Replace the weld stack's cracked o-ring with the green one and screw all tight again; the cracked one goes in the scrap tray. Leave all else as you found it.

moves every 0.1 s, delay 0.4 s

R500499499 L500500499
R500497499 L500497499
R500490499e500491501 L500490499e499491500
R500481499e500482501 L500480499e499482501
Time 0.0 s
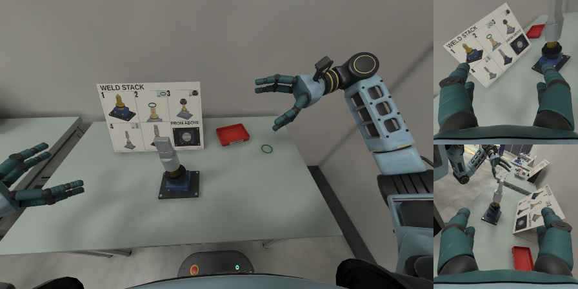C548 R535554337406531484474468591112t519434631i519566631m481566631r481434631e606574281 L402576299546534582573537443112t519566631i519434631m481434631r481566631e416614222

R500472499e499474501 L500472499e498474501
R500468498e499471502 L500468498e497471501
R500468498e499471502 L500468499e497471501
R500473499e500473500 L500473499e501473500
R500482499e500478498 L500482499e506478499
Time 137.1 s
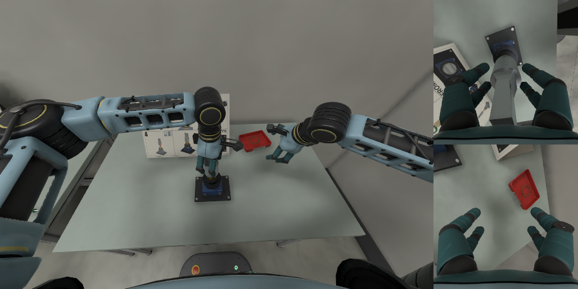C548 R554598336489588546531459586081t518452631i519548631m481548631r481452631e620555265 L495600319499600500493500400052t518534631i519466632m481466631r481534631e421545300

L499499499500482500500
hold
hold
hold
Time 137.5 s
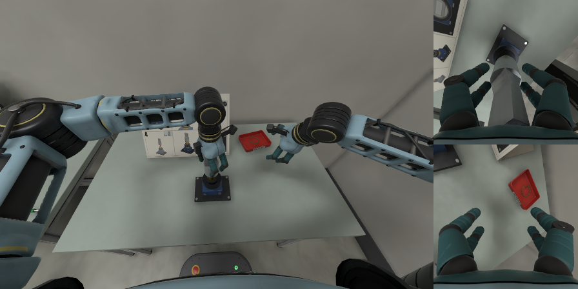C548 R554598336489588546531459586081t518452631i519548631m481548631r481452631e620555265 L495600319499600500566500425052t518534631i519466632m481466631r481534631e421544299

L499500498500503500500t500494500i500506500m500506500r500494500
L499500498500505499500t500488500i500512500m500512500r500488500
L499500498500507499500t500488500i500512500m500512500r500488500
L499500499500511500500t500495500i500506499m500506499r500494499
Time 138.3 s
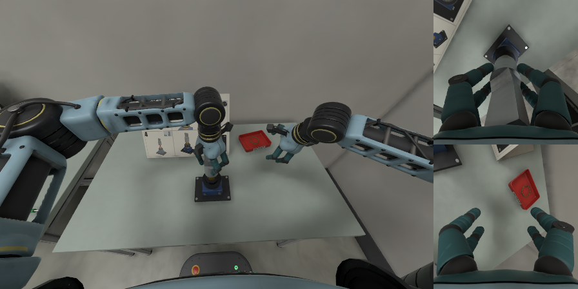C548 R554598336489588546531459586081t518452631i519548631m481548631r481452631e620555265 L495600319500600500569500428034t519524631i519474632m481474632r481525632e421544299

L499499499500569500500t499475488i500539478m500539478r500462479e499502500
L499499499500569499500r500462479
L499498499500569499500
L500498499500569500500
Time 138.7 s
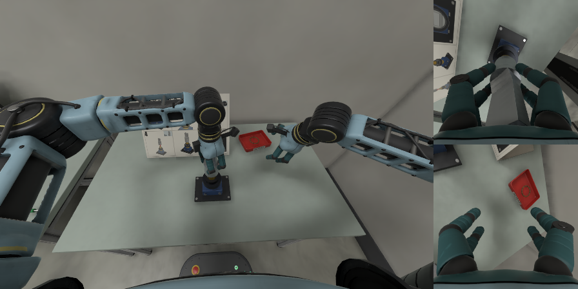C548 R554598336489588546531459586081t518452631i519548631m481548631r481452631e620555265 L495600319499600500524500403029t519522630i519477631m481477631r481523630e421544299

L500498499500569500500e500500500
L500498499500569500500
L500498499500569500500
L500498499500569500500
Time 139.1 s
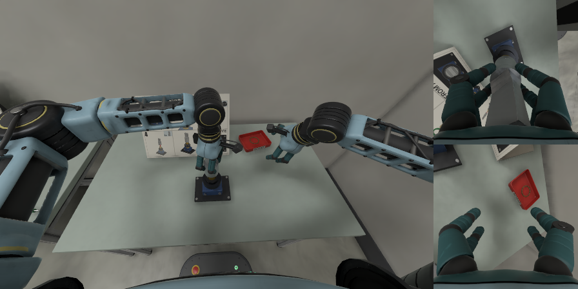C548 R554598336489588546531459586081t518452631i519548631m481548631r481452631e621555265 L495600319500600500448500415029t519522630i519477631m481477631r481523630e421546299

L500498499500569500500
L500498499500569500500e500500500
L500498499500569500500
L500498499500569501500
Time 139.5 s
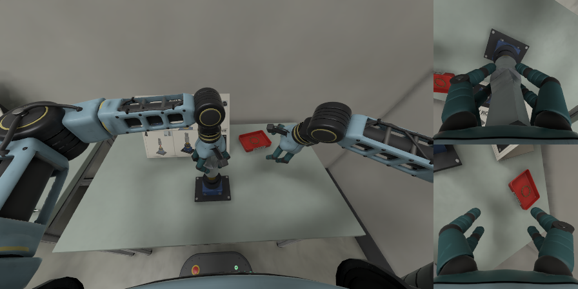C548 R554598336489588546531459586081t518452631i519548631m481548631r481452631e621555265 L495600319500600500403500477029t519522630i519477631m481477631r481523630e421546299

L500498498500569501500
L500498498500569501500
L500498498500569500500e500500500
L500498498500569500500
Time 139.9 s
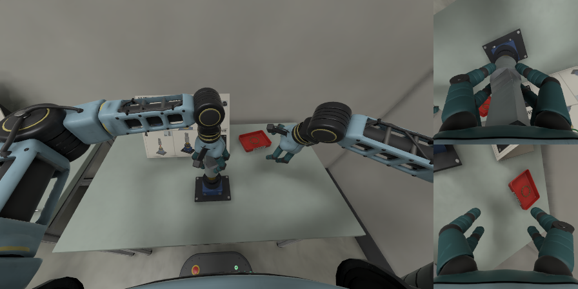C548 R554598336489588546531459586081t518452631i519548631m481548631r481452631e621555265 L495600319500600500415500553029t519522630i519477631m481477631r481523630e421547299

L500498498500569500500
L500498498500569500500
L500498498500569500500e500500500
L499498498500565500500
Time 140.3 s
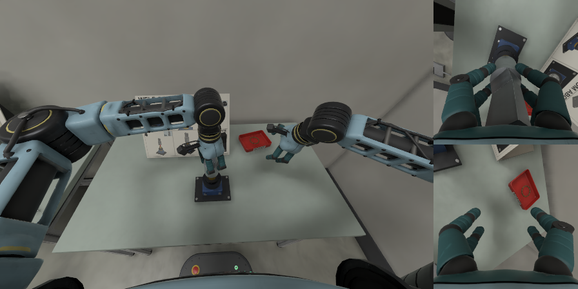C548 R554598336489588546531459586081t518452631i519548631m481548631r481452631e621555265 L495600319500600500479500598029t519522630i519477631m481477630r481523630e421547299

L499498498501547500500
hold
L499498498501509500500
hold
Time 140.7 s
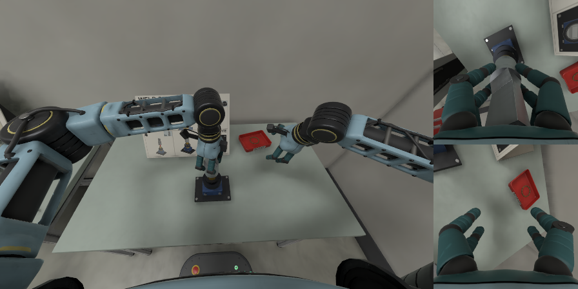C548 R554598336489588546531459586081t518452631i519548631m481548631r481452631e621555265 L495600319500600500555500584029t519522630i519477631m481477631r481523630e421548299

hold
hold
L499498498500499500500t499487495i501521492m501521492r501479492
L499498498500497500500t500499500i500500499m500501500r500501500
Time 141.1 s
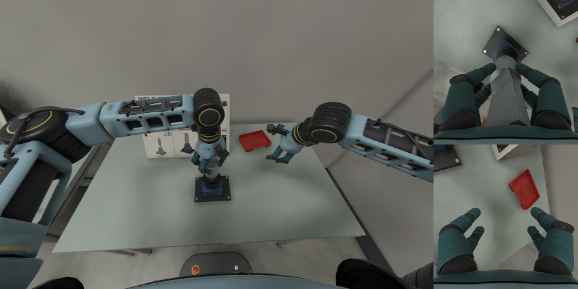C548 R554598336489588546531459586081t518452631i519548631m481548631r481452631e621555264 L495600319500600500578500563029t519522630i519477631m481477630r481523630e420548299

L500498499500494500500t500502500i500498500m500498500r500502500
L500499499500488500500t500503500i500496500m500496500r500504500
L499499499500469500500t500509500i500491500m500491500r500509500
L499499499500449500500t499510500i500490500m500491500r500510500e500498500
L499499499500433500500t499507501i500493500m500494500r500507500
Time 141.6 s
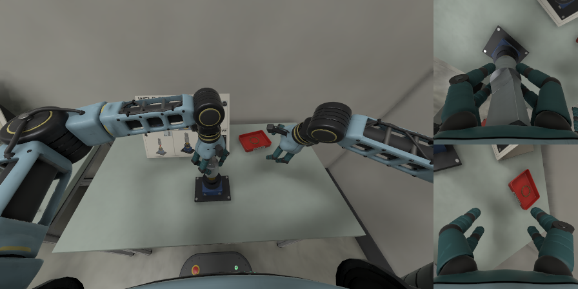C548 R554598336489588546531459586081t518452631i519548631m481548631r481452631e621555265 L495600319500600500576500565033t519524630i519475631m481475631r481525631e421548299

L499500499500427500500i500497500r500503500
L499500499500425500500e501496500
L499500499500424500500t500499500i500501500
L499499499500424500500
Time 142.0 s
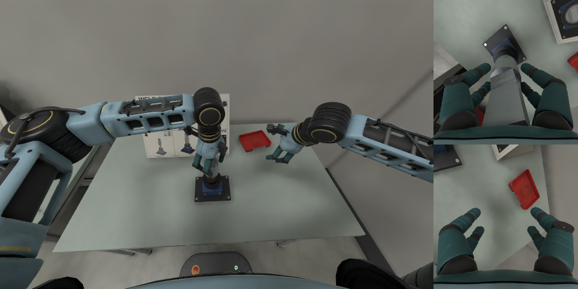C548 R554598336489588546531459586081t518452631i519548631m481548631r481452631e620555265 L495600319500600500538500592052t519534630i519466631m481467631r481534631e421548300

L499499499500424500500
L499499499500424500500
L499500499500424500500e501496500
L499500499500424500500
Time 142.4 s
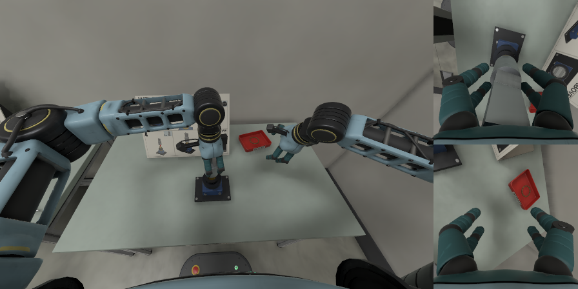C548 R554598336489588546531459586081t518452631i519548631m481548631r481452631e620555265 L495600319500600500454500589052t518534631i519466631m481466631r481534631e421547300

L499500499500424500500
L499499499500424500500
L499499498500424500500
L499499498500424500500e500498500
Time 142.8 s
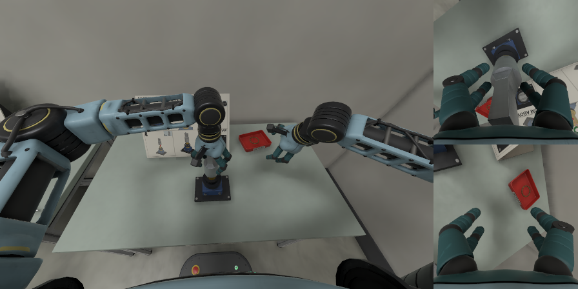C548 R554598336489588546531459586081t518452631i519548631m481548631r481452631e621555265 L495600319500600500402500522051t518534631i519466631m481466631r481534631e421546300

L499500499500424499500
L499500499501424499500e498494499
L499500499501424500500
L499499499500424500500
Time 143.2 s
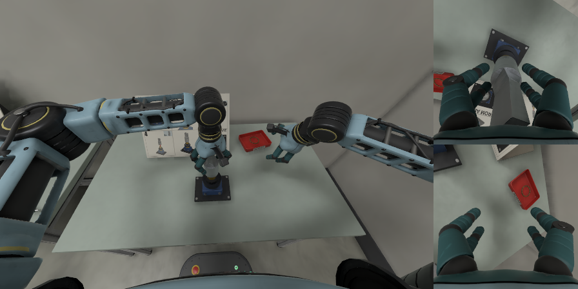C548 R554598336489588546531459586081t518452631i519548631m481548631r481452631e620555265 L495600319499600500421499439051t518534631i519466631m481466631r481534631e421546300

L499499499500424500500
L499499499500424499500e498496499
L499499499501428500500
L499499499501449500500
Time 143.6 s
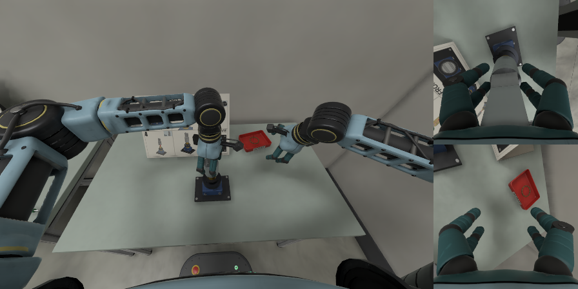C548 R554598336489588546531459586081t518452631i519548631m481548631r481452631e621555265 L495600319499600500496500400051t518534631i519466631m481466631r481534631e421544300

L499500498500472500500
hold
hold
hold
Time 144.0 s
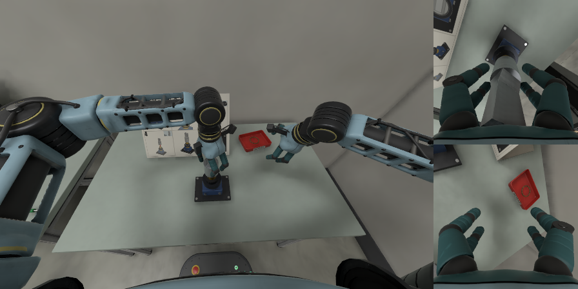C548 R554598336489588546531459586081t518452631i519548631m481548631r481452631e621555265 L495600319500600500570500428051t518534631i519466631m481466631r481534631e421543299

hold
L499499499500502500500t500488500i500512500m500512500r500488500
L499499500500504500500
L499499500500507500500t500488500i500512500m500512500r500488500
L499500499500511500500t500496499i500506499m500506499r500495499
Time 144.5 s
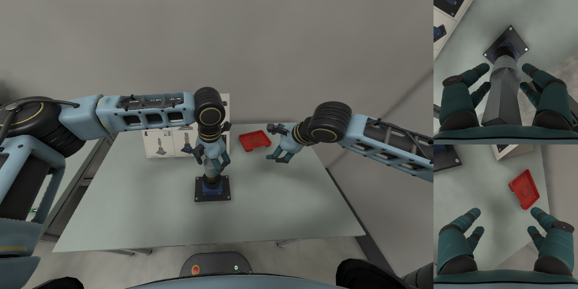C548 R554598336489588546531459586081t518452631i519548631m481548631r481452631e620555265 L495600319500600500576500435051t518534631i519466631m481466631r481534631e421543299

L499500499501528500500t500486495i500521492m500522492r500479493
L499500499500547500500t500476489i500536482m500536482r500465483
L499500499500561500500t500474488i500539479m500539479r500462480e499502500
L499499499500567500500
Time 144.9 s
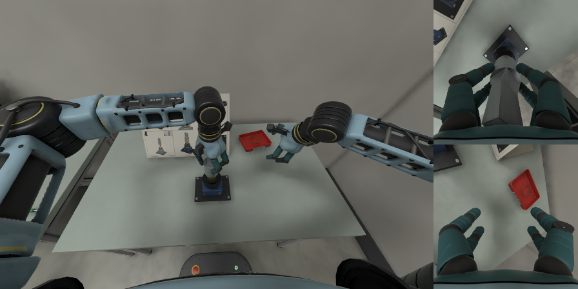C548 R554598336489588546531459586081t518452631i519548631m481548631r481452631e620555265 L495600319500600500571500430033t519524632i519475631m481474632r481525631e421543299

L499499499500569500500t499476489i500537480
L499499499500570500500
L499499499500570500500e499503500
L499499499500569499500
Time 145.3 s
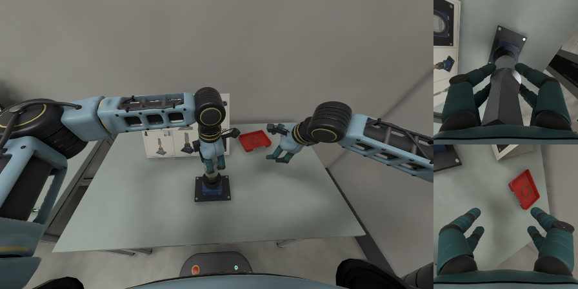C548 R554598336489588546531459586081t518452631i519548631m481548631r481452631e621555265 L495600319499600500519500402028t520522630i519477630m481477630r481523630e421544299

L499499499499569500500
L499499499499569500500e500500500
L499499499500569500500
L499499499500569500500
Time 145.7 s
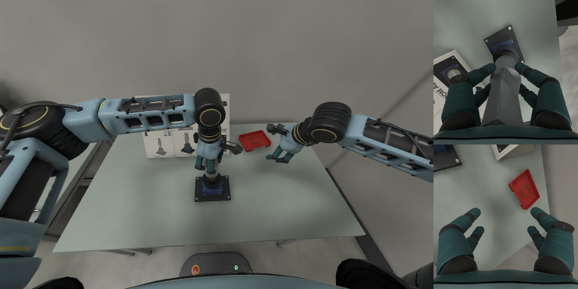C548 R554598336489588546531459586081t518452631i519548631m481548631r481452631e621555265 L495600319500600501443500418028t520522630i519477630m481477630r481523630e421546300

L500499499500570500500
L500499499500570500500
L500499499500570500500e503502501
L500499499500569501500
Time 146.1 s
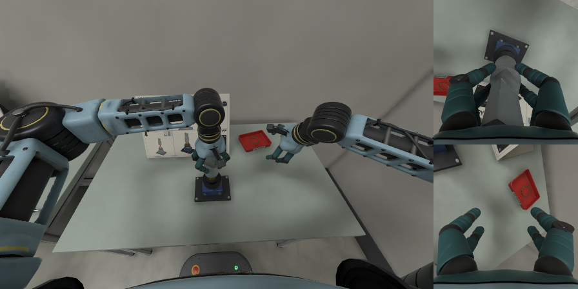C548 R554598336489588546531459586081t518452631i519548631m481548631r481452631e621555265 L495600319500600500401500483028t520522630i519477630m481477630r481523630e420546299

L500499499500569501500
L500499499500569500500e500501500
L499499499500569500500
L499499499500569500500
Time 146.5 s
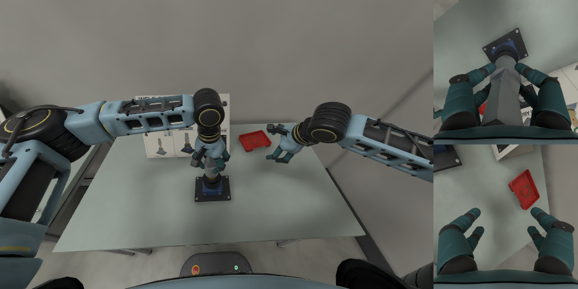C548 R554598336489588546531459586081t518452631i519548631m481548631r481452631e621555265 L495601319500600500420500559028t520522630i519477630m481477630r481523630e421547300

L500499499500570501500
L500499499500570500500e500500500
L499499499500570500500
L499499499501566500500
